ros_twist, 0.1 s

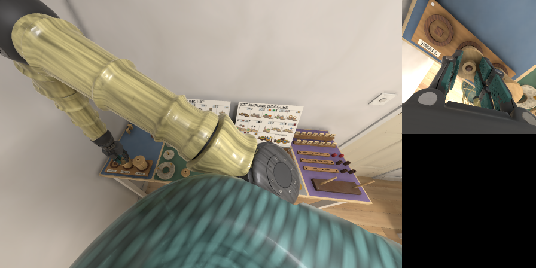R 715 -52 99, 0 1 -100, -56 -83 -1, 34. Base. Camera 97 -58 849, 38 -47 -79, -78 -63 0

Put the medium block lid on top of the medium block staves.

twist: {linear: {x: 0.000, y: 0.000, z: 0.000}, angular: {x: 0.00, y: 0.00, z: 0.00}}
gripper: {position: 0.037}
cmd_vel: {linear: {x: 0.000, y: 0.000}, angular: {z: 0.00}}
